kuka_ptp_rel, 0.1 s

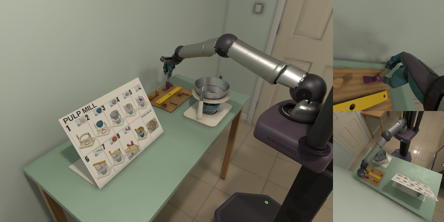R joints -10 75 -26 40 13 24 18, 859 -4 112, 13 -4 -99, 96 -26 14, 25, tips 15 27 124, 23 67 125, 6 66 125, -10 40 66, -22 39 59. Torso joints 725. Base. Camera -158 860 719, 64 -53 -56, -64 -77 1

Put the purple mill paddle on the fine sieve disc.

PTP_REL {A1 0.06, A2 0.22, A3 0.00, A4 -0.20, A5 -0.01, A6 -0.02, A7 0.05}
GRIP(24.9)
